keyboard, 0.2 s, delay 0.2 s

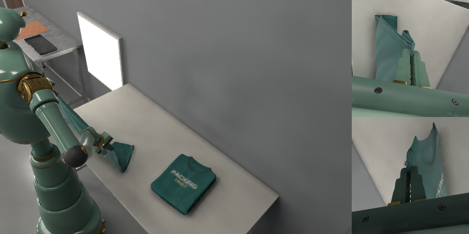R -294 1207 1021, 37 86 35, -62 52 -60, 4. L -738 1205 1473, 36 86 36, 62 -51 60, 4. Base. Camera 1496, 4 68 73, 100 -5 0

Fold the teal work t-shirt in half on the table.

R> x2 L> f1 x4
